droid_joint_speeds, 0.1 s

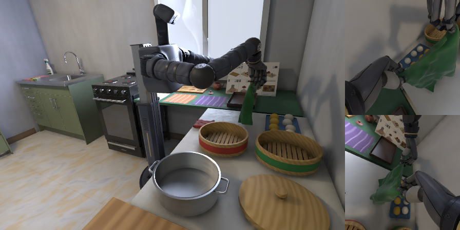R joints 84 29 -71 90 91 -69 -11, 555 -14 270, 0 0 -100, 33 94 0, 0, tips 15 54 119, 24 53 125, 4 51 123, -12 50 122, -28 52 109. L joints 63 45 -53 101 66 -73 29, 587 164 215, -6 -16 -99, -93 37 0, 0, tips 16 -45 122, 22 -55 125, 4 -55 124, -13 -51 122, -28 -52 109. Torso joints 686. Base. Camera 528 -1026 521, -38 84 -39, 92 38 -8

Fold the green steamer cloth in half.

[-0.01, -0.02, 0.03, -0.10, 0.10, -0.05, -0.23, 1.00, 0.000, 0.000, 0.000, 0.000, 0.000, 0.000, 0.000, 0.000, 0.000, 0.000, 0.000, 0.000, 0.000, 0.000, 0.000, 0.18, 0.03, -0.03, 0.18, -0.11, -0.26, 0.02, 1.00, 0.000, 0.000, 0.000, 0.000, 0.000, 0.000, 0.000, 0.000, 0.000, 0.000, 0.000, 0.000, 0.000, 0.000, 0.000, -0.003, 0.000, 0.000, 0.00]
